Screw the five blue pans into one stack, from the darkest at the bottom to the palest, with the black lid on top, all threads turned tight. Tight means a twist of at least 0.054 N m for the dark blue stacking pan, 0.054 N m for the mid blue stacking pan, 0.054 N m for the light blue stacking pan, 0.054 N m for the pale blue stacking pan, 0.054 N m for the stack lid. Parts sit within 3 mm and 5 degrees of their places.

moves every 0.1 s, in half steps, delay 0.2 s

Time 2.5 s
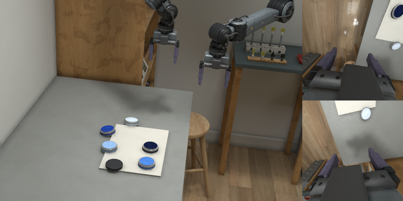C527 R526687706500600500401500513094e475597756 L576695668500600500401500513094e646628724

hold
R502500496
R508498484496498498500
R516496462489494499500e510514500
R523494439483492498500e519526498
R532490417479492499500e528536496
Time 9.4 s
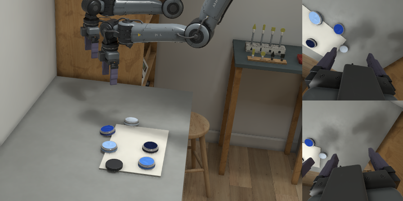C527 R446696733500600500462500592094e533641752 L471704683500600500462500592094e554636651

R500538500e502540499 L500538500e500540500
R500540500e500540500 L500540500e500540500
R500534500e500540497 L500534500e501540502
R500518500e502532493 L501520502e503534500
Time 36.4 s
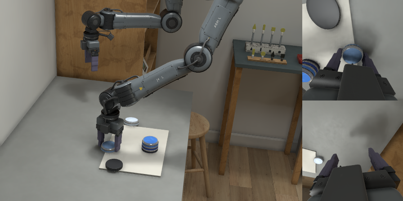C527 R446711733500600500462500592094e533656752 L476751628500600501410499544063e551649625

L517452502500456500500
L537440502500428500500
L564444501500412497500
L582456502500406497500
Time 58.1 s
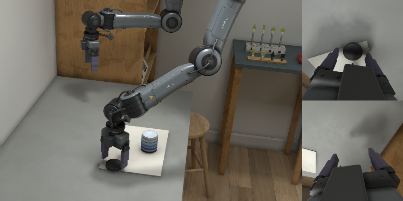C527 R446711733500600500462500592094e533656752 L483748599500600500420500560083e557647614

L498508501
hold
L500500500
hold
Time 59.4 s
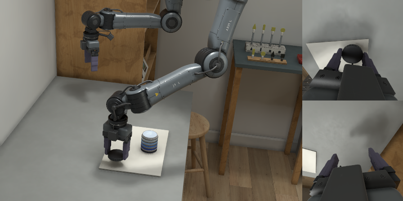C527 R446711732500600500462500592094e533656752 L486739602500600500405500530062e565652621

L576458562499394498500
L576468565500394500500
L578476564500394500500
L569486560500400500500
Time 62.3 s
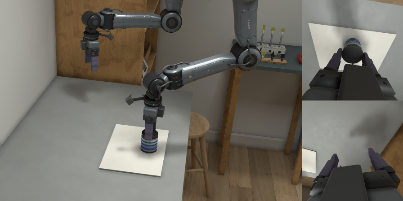C527 R446711733500600500462500592094e533656752 L515734630500600500476500403062e600654649

L501506502500592500500
L501506502500592500500
L501506502500590500500
L503508500500590500500
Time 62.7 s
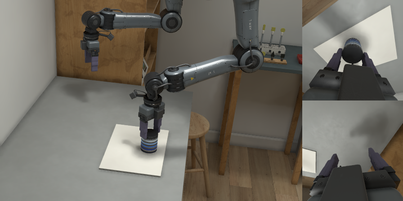C527 R446711732500600500462500592094e533656752 L515734630500600500423500436062e601654644

L503508500500592500500
L503506500500592500500
L503506500500592500500
L503506500500592500500
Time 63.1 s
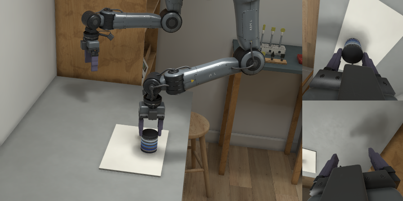C527 R446711732500600500462500592094e533656752 L515734630500600500400500500062e600654638

L504508502500590500500
L504508502500590500500
L504508502502592499500
L504506502500592497500
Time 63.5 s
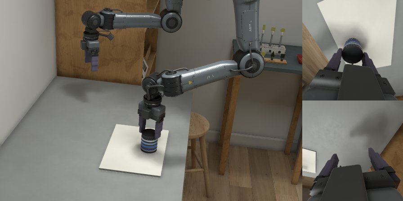C527 R446711733500600500462500592094e533656752 L515734630500600500422500563062e598653631

L504506502500592500500
L503508500500592500500
L503508500500592497500
L504508499500590497500
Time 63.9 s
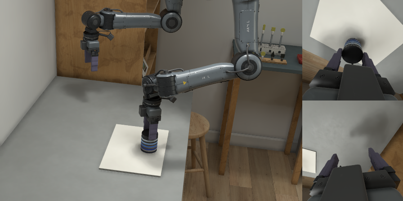C527 R446711732500600500462500592094e533656752 L515734630500600500481500598062e594652620

L504506499500590500500
L504506499500592500500
L504506499499592498500
L504506499499590498500
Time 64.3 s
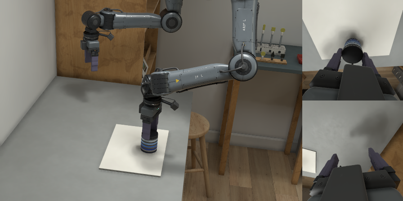C527 R446711733500600500462500592094e533656752 L515735630500600500547500588062e588648607

L504508499502590499500
L504508499500588497500
L504508499499584498500
L504506499500568500500
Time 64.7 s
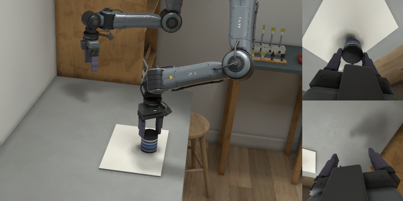C527 R446711733500600500462500592094e533656752 L515735631500600500592500538063e581643598

L503506498499550498500
L503506498499534498500
L504508499499522498500
L506508501499514498500
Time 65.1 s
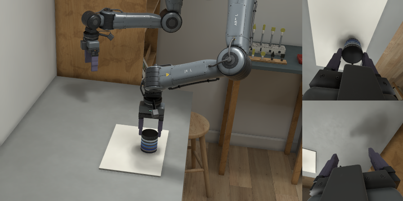C527 R446711733500600500462500592094e533656752 L515735630500600500599500488062e577640593

hold
hold
L506504501500502497510
L506502501500502497520
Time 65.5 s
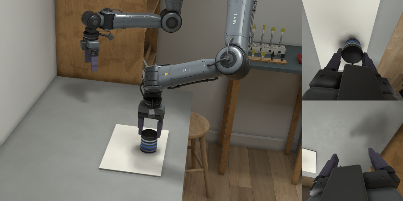C527 R446710732500600500462500592094e533656752 L515735630500600500598500478062e576639592

hold
hold
L500500500500500500500
L498498501500494500512
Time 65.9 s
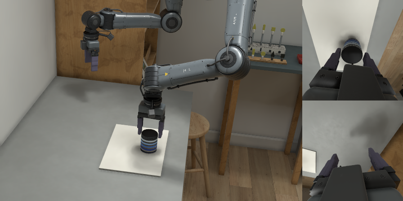C527 R446711733500600500462500592094e533656752 L515735630500600500597500477077e576639592

L500486500500470500500
L501470502500442500500
L501454504500418500500
L500444510499406498500
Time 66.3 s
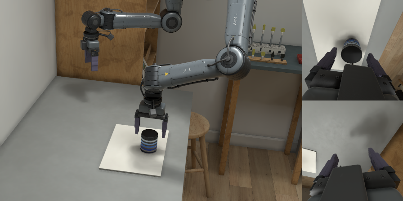C527 R446710733500600500462500592094e533656752 L515734630500600500599500487094e577640592

L501446514499414498500
L502456522500426500500e486506508
L502462526500432500500e452474464
L503464530499430498500e430454446
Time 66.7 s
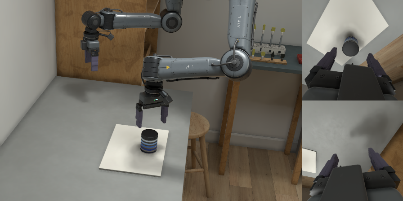C527 R446710733500600500462500592094e533656752 L516722632500600500587500549094e580644598

L504468535499428498500e424454455
L507478535499448498500e438466472
L506486524500474497500e459480486
L503492513502490499500e481490495
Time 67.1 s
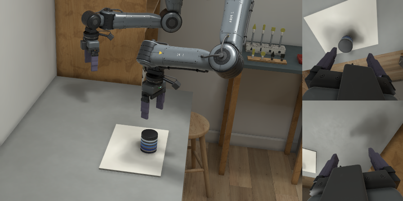C527 R446710732500600500462500592094e533656752 L516714639500600500550500587094e568636589

Le493496498
hold
hold
hold
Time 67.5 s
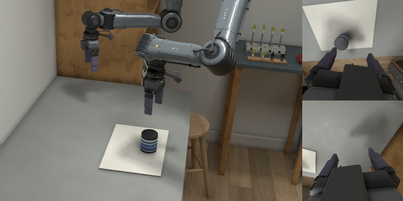C527 R446711733500600500462500592094e533656752 L517712643501600500539500592094e562633587

hold
hold
hold
hold
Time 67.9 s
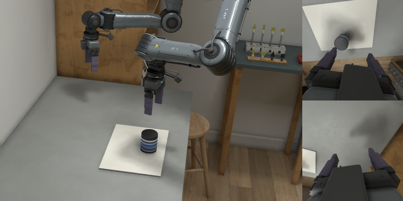C527 R446711733500600500462500592094e533656752 L517712643501600500539500592094e562633587

hold
hold
hold
hold
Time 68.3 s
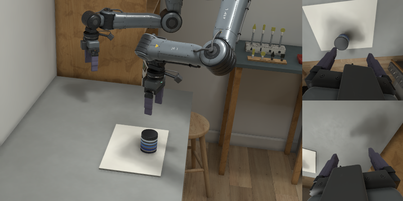C527 R446711733500600500462500592094e533656752 L517712643501600500539500592094e562633587

done
